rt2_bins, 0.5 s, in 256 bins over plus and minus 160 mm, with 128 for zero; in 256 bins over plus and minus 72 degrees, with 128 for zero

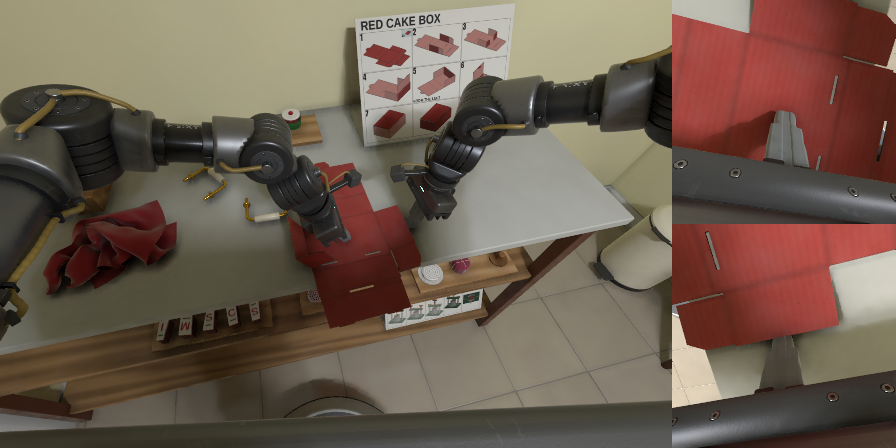R 535 -191 15, -5 21 -98, 98 22 0, 0. L 503 -37 17, 10 -41 -91, -98 -21 -1, 0. Base. Camera 121 -4 587, 59 -2 -81, -4 -100 0

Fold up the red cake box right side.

0 125 143 147 138 130 128 254 128 128 128 128 128 128 255 128 128 128
